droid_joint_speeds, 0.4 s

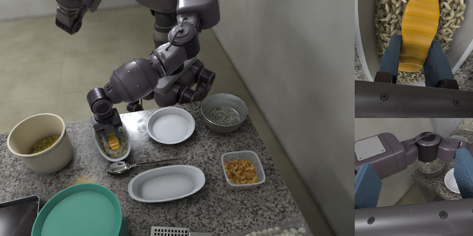R joints 64 16 -19 125 -105 62 11, 456 98 1289, -1 100 -7, 99 0 -15, 94. L joints 76 42 -75 56 -96 73 -91, 755 247 839, 0 0 -100, -86 52 0, 32. Torso joints 218. Camera 1116 799 1594, -55 -38 -74, -55 84 -2

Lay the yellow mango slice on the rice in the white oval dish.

[0.00, 0.00, 0.00, 0.00, 0.00, 0.00, 0.00, 0.00, -0.03, 0.01, -0.01, 0.03, -0.01, -0.03, 0.01, 0.67, 0.000]
